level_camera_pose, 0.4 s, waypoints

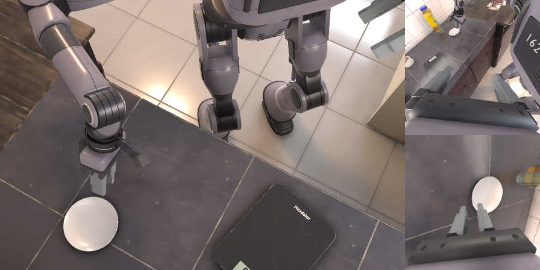R -207 938 264, -16 90 -40, -34 -43 -84, 25. L 315 731 493, -76 61 -21, 0 33 94, 94. Camera 1001, 0 93 37, 100 0 0
R448735316484590460466457416025 L579683373424561479500533594094

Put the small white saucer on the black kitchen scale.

R446744310
